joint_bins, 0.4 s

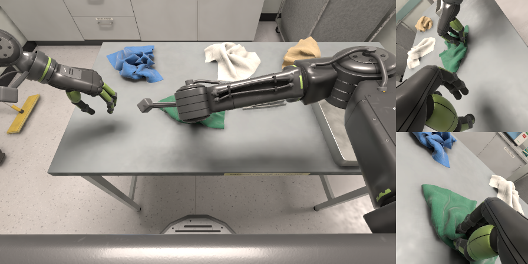R joints 83 15 -101 110 39 -86 99, 451 30 849, 6 0 -100, 100 4 6, 0, tips 14 39 123, 20 50 125, 4 50 125, -12 54 120, -27 48 109. L joints 58 69 -56 104 107 -70 -47, 427 272 909, 0 0 -100, -25 97 0, 33, tips 15 -23 124, 24 -71 125, 6 -71 125, -10 -40 66, -22 -40 59. Torso joints 373. Base. Head 0 58. Camera 91 2 1327, 53 0 -85, 0 -100 0

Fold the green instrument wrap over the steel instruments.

126 127 126 130 126 126 132 0 128 128 128 128 128 128 128 128 128 128 128 128 128 128 128 128 128 128 128 128 127 128 87 128 128 128 128 128 128 128 128 128 128 128 128 128 128 128 127 128 128 128 128 128
